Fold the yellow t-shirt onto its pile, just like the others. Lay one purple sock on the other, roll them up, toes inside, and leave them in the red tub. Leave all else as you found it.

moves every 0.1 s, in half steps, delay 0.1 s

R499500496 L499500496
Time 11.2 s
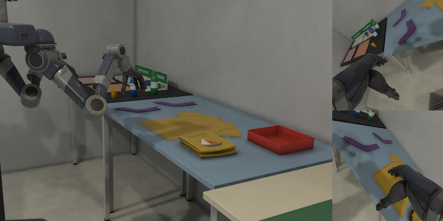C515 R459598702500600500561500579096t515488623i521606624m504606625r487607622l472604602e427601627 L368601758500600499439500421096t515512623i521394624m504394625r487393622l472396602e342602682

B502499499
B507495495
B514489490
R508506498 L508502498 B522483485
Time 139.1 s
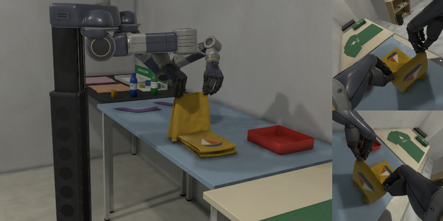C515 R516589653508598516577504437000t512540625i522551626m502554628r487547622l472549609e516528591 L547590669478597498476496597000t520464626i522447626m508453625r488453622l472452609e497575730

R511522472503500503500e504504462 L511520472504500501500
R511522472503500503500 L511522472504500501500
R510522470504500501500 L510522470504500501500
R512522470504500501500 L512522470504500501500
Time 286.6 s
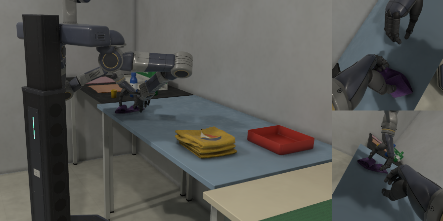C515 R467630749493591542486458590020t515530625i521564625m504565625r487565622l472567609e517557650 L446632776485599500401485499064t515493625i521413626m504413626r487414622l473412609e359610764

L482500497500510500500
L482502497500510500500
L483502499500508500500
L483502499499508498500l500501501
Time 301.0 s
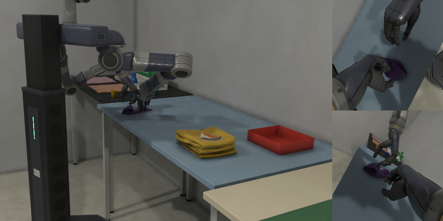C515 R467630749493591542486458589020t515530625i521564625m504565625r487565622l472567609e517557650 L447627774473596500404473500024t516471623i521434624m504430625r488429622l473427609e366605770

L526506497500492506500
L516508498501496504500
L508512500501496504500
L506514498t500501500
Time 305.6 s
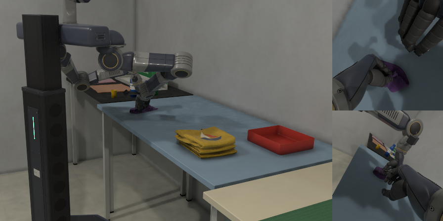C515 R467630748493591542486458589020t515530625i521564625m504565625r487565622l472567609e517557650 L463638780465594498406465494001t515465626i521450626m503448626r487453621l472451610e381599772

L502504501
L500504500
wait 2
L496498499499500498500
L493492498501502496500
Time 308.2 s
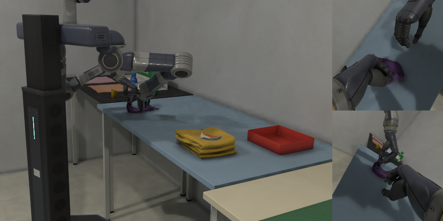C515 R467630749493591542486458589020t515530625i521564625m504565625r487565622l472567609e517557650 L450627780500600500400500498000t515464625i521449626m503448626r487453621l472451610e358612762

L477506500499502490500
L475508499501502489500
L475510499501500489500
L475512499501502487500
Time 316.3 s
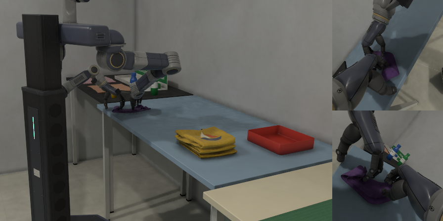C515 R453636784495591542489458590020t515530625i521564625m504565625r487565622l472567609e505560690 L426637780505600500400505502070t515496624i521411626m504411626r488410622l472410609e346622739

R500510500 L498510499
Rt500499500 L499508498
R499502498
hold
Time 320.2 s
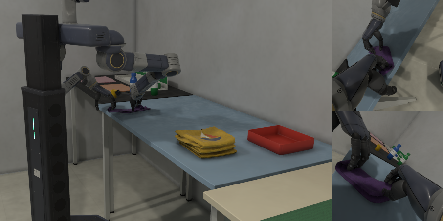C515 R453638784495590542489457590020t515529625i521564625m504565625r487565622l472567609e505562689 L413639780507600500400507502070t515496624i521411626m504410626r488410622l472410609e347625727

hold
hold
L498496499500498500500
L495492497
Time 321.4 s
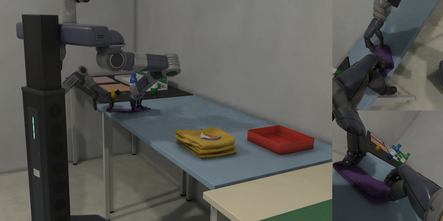C515 R453638784495590542489457590021t515529624i521564625m504565625r487565622l472567609e505562689 L410638780507600500400507499070t515496624i521411626m504411626r488410622l472410609e348625725

L491506498500498500500
L491504498
L489502499499500498500
L490502501499500496500
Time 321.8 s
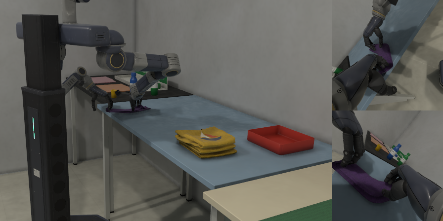C515 R453638784495590542489457590020t515529624i521564625m504565625r487565622l472567609e505562689 L408640780507600500400507498071t515496624i521410626m504410625r488410622l472410609e349626722

L494502500
L498502499m500502500
hold
Rt499495502
Lt500496500i500504500m500505500r500504500l500504500
R499500498 L502498499501500498500t500488500i500511500m500512500r500512500l500511500
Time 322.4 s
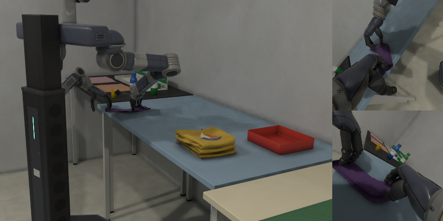C515 R453638784495590542489457590020t515529624i521564625m504565625r487565622l472567609e505562689 L407640780509600500400509498071t515496624i521410626m504410625r488410622l472410609e350626721

R499496498 L505498503500500494500t500488500i500511500m500512500r500512500
R501492496t499494500 L505498503500500492500t500489500i500511500m500512500r500512500l500507499
R500488494 L505498503502500491500t500499500i500501500m500501500r500504500
R500484492t500498499 L507502504501500489500t500495499i500503499m500502499r500504500l500503500
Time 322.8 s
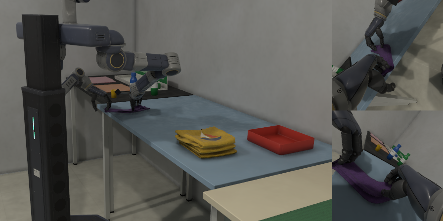C515 R453637784495591542489458590023t515526626i521564625m504565625r487565622l472567609e505561689 L408640781513599500401513499048t515484624i521421626m504420626r488422622l473421609e351626720

R499484490t500503499 L509504504501500487500t500497500i500505500m500505500l500503500
R498488484t501505499 L509506502501500487500i500505500m500505500
R495492474500498500500 L507508502500500485500t500498500m500504500
R491492459e512488482 L504508501500500484500t500496500i500502500m500501500r500505500l500504500
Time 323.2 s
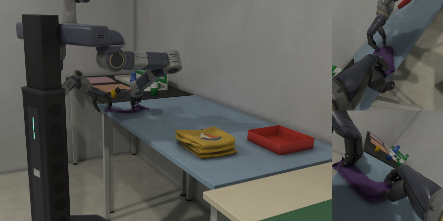C515 R453634781495591542489458590023t515526625i521564625m504565625r487565622l472567609e506559688 L411641782522598500402522499039t515480624i521426625m504426625r488426622l473424609e353627718

R487494447500496500500 L499508498501500483500t500501500i500501500r500501500l500501500
R484496444t500501500 L498508499501500483500t500497500i500503500m500501500r500505500l500505500
R485496446500498500500 L498506499500500485500t500501500i500499500r500498500l500498500
R485496454 L498504499501500487500i500499500m500500501
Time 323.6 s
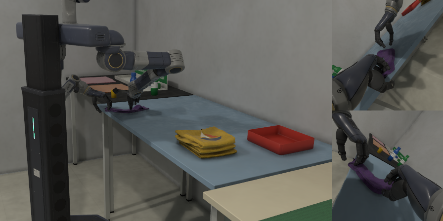C515 R451632771494591542487457590021t515529624i521564625m504565625r487565622l472567609e509558682 L411642782535594501406535499036t515479624i521428625m504427625r488429622l472427609e357627714

R485498463 L498504499501500487500
R485498467e504496493 L496504499499500488500m499500501
R488498470e501498496 L493504498499500488500
R487498477 L491504498499500490500
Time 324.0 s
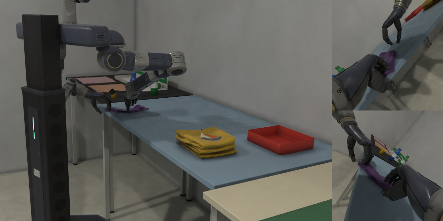C515 R448632762493590542487457589020t515529624i521564625m504565625r487565622l472567609e511558678 L411642782545590501410545499037t515479624i521427625m504427626r488427622l472425609e360627712

R488500480 L491504498500500492500
R491500484 L491504498500500492500
R492498488 L491504498500500494500m500501499
R496498493 L494502500501500496500m501501499
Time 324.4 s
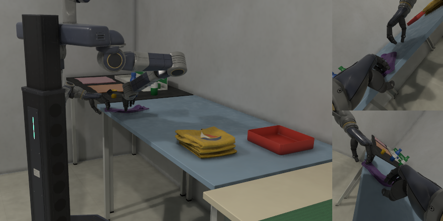C515 R445632758493590542487457589020t515529624i521564625m504565625r487565622l472567609e512560677 L410643782552586501414552499038t515479624i521427625m503426626r488427622l472425609e362627711

R499500496 Lm501502499
Li500501500
hold
hold
L498496499m500502500
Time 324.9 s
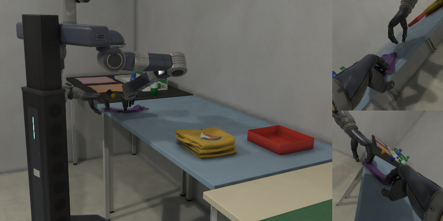C515 R445632757493591542487457590020t515529624i521564625m504565625r487565622l472567609e512560677 L409643782553585501415553499037t515479624i521427625m504426625r488427622l472425609e362627711

L498494499499500498500i500501500
L498494499501500496500
L496494499500500494500
L496496499m500499500
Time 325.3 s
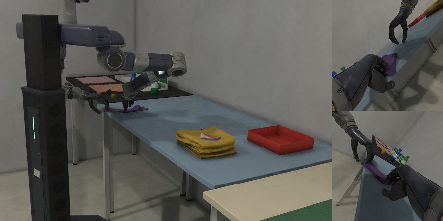C515 R445632757493591542487458590020t515529624i521564625m504565625r487565622l472567609e512560677 L409642782555584501416555499036t515479624i521428625m504428625r488427622l472425609e362627711

L494498500501500496500i500499500
L491500498501500496500
L491500498499500496500
L492502500498500494500
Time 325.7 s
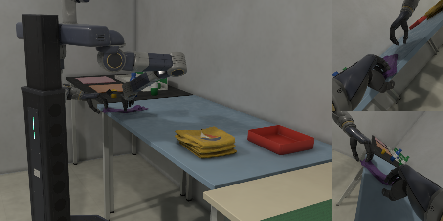C515 R445632757493591542487458590020t515529624i521564625m504565625r487565622l472567609e512560677 L408642782558582501418558499037t515479624i521427625m504427625r488427622l472425609e362627711

L494506500500500494500
L495508497501500496500
L497510497
L498506499499500498500
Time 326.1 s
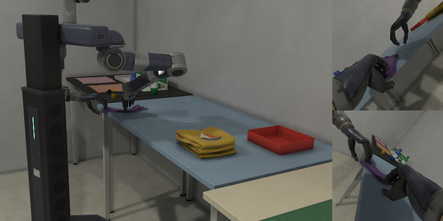C515 R445632757493591542487458590020t515529624i521564625m504565625r487565622l472567609e512560677 L407643782561579501421561499037t515479624i521427625m504427625r488427622l472425609e363627711

hold
hold
L502504499500502494500
L502506499500502485500m500501500
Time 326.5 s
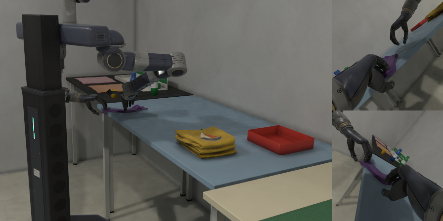C515 R445632757493591542487457590020t515529624i521564625m504565625r487565622l472567609e512560677 L407643782562579501421562499037t515479624i521427625m504426625r488427622l472425609e363627711

L502506499501502483500m500502500
L502506499501502483500
L504506499500502484500
L504506499500502484500m499501501
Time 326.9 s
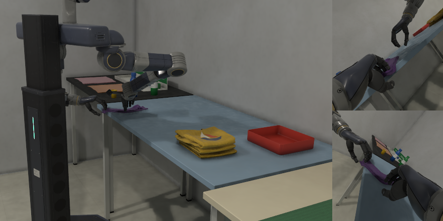C515 R445632757493591542487457590020t515529624i521564625m504565625r487565622l472567609e512560677 L407644782571571500429571501037t515479624i521427625m504427625r488427622l472425609e361627712

L504506499500502484500
L502506499500502485500
L501504498500502492500
hold
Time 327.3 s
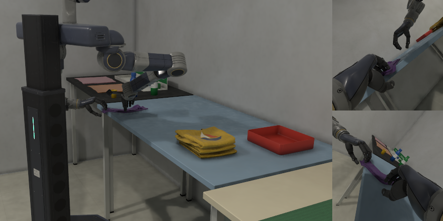C515 R445632757493591542487457590020t515529624i521564625m504565625r487565622l472567609e512560677 L408645783579561499439579501037t515479624i521427625m503426626r488427622l472425609e359627713

Lm500502499
Lm501502499
Lt500496500i500504500m501507499r500504500l500504500
L502496499t500495500i500505500m501506500r500505500l500505500
L504492499i500505500m500502500r500505500
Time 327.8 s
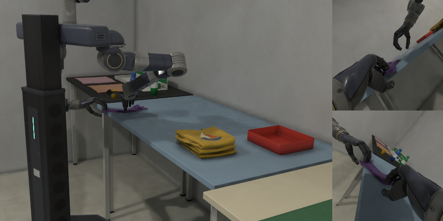C515 R445632757493591542487458590020t515529624i521564625m504565625r487565622l472567609e512560677 L409645783580560499440580502034t515477624i521428625m504428625r488429622l472427609e359627713

L505492496t500496500i500505500m500499500r500505500l500505500
L505492496t500496500i500505500r500505500l500505500
L504490499i500505500r500505500l500505500
L504490499t500496500i500505500r500505500l500505500
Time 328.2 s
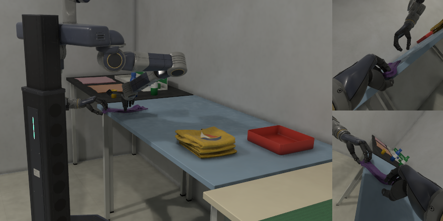C515 R445632757493591542487458590020t515529624i521564625m504565625r487565622l472567609e512560677 L410643782579561498439579502026t515472624i521435626m504428626r488435622l472433609e360627713

L504490499t500496500i500505500r500505500l500506500
L506492498i500505500r500505500l500506500
Lt500496500i500506500r500506500l500506500
L499498498t500496500i500506500r500506500l500506500
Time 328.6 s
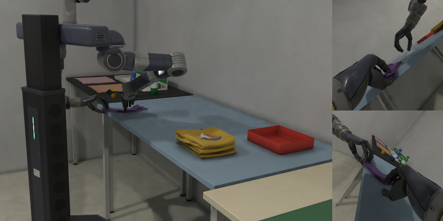C515 R445632757493591542487458590020t515529624i521564625m504565625r487565622l472567609e512560677 L411642783579561498439579502019t515468624i521441626m504428626r488441622l472440609e360627713

Lt500496500i500506500r500506500l501506500
L498498499t500496500i500506500r500506500l501506500
Lt499496500i500507499r500506500l500506500
Lt499495500i500508498r500506499l500505500
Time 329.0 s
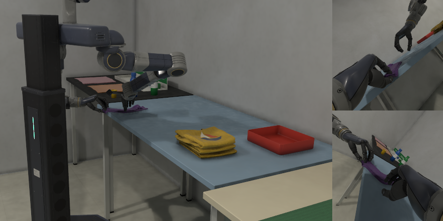C515 R445632757493591542487458590020t515529624i521564625m504565625r487565622l472567609e512560677 L411641782580561498439580502012t516464625i521446627m504428626r487448622l473447610e360627713

Lt500495500
Lt500493499
Lt500495499i499504499m500501500r501497499l500497500
Lt501490497i499506498m500503499r501496499l500493500
Lt501486495i499509497m500504499
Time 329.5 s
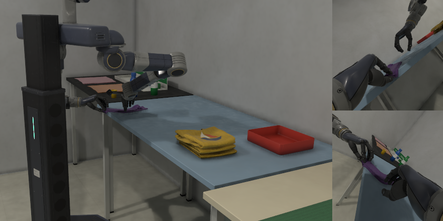C515 R445632757493591542487457590020t515529624i521564625m504565625r487565622l472567609e512560677 L411641782580561498439580502010t515463626i522449626m504428626r487450622l472451610e360627713

L501492498500500508500t502484494i499510496m500504499
L504482499500500521500
L506480498501500527500
L505482496501502527500
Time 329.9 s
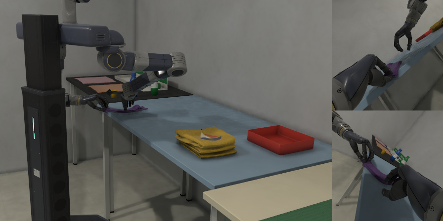C515 R445632757493591542487458590020t515529624i521564625m504565625r487565622l472567609e512560677 L411640783575567498433575501006t514461625i522448626m504432625r488446621l472444610e360627712

L505482496501502527500t502487496
L506484498502502529500
L508484498502502529500
L510484497502500531500
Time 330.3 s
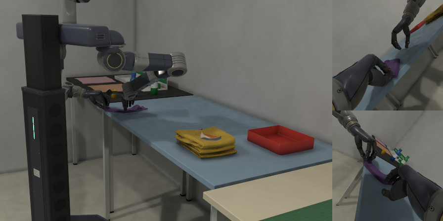C515 R445632757493591542487458590020t515529624i521564625m504565625r487565622l472567609e512560677 L412637782558581498419558503005t514460625i522448626m504432624r488446621l472444610e358627714

L512486497500500531500e479498529
L513488496500502531500
L514488498503502532500
L514490498503502532500
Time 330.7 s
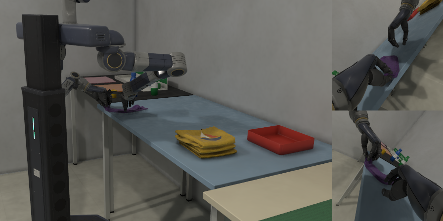C515 R445632757493591542487457590020t515529624i521564625m504565625r487565622l472567609e512560677 L414635782537593498407537504005t514460625i522448626m504432624r488446621l472444610e352627720

L515492496502502531500
L515496496502500531500
L515498496502502531500
L515498496502502531500
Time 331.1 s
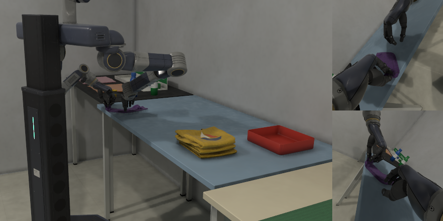C515 R445632757493591542487458590020t515529624i521564625m504565625r487565622l472567609e512560677 L416633782512599499401512505005t513460625i522448626m504432624r488446621l472444610e346624733

L516498498502502531500
L515500496502502531500
L515500496502504531500
L515500496502504531500
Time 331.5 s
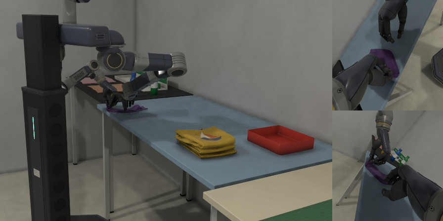C515 R445632757493591542487458590020t515529624i521564625m504565625r487565622l472567609e512560677 L419633782488599501401488507005t513460625i522448626m504432624r488446621l472444610e346618748

L515502496502502529500
L515502496504502528500
L515504496504502528500
L516506498504502528500
